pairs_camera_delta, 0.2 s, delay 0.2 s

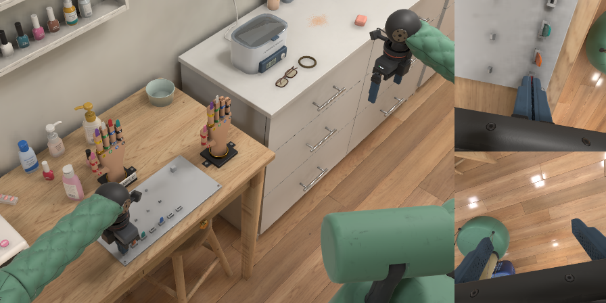R 448 -178 1590, -1 68 73, 73 -50 47, 110. L -280 258 1504, -1 68 74, 73 51 -46, 1. Base. Camera 1313, 1 -68 -74

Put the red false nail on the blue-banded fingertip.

R: position x=+0 y=+0 z=+0 rotation rx=+0.0 ry=+0.0 rz=+0.0 | L: position x=+18 y=-55 z=-24 grip=-1 | base forward=+0 left=+0 turn_left=+0.0
